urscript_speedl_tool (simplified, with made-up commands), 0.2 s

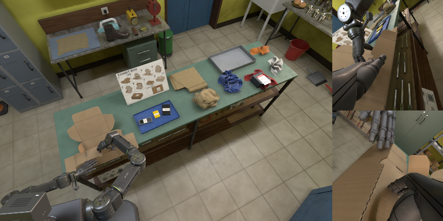R -488 1344 480, -2 100 1, -97 -2 -25, 81, tips 13 -8 103, 18 88 105, 2 91 105, -11 90 102, -23 88 85. L -573 1327 304, 6 99 10, -56 12 -82, 25, tips 47 -87 62, 23 -121 81, 4 -129 85, -14 -124 80, -33 -103 72. Base. Camera 2177, -1 85 53, 100 1 0

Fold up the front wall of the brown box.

right: speedl(in_tool([0.000, 0.000, 0.000, 0.00, 0.00, 0.00]), a=5)
right: rq_move(35)
right: set_thumb([0.000, 0.000, 0.000])
right: set_index([0.000, 0.000, 0.000])
right: set_middle([0.004, -0.005, -0.001])
right: set_ring([0.000, 0.000, 0.000])
right: set_little([0.000, 0.000, 0.000])
left: speedl(in_tool([0.029, 0.008, -0.003, 0.12, 0.01, -0.05]), a=5)
left: rq_move(176)
left: set_thumb([0.000, 0.000, 0.000])
left: set_index([0.000, 0.000, 0.000])
left: set_middle([0.000, 0.000, 0.000])
left: set_ring([0.000, 0.000, 0.000])
left: set_little([-0.004, 0.001, -0.006])
set_base([0.000, 0.000, 0.00])
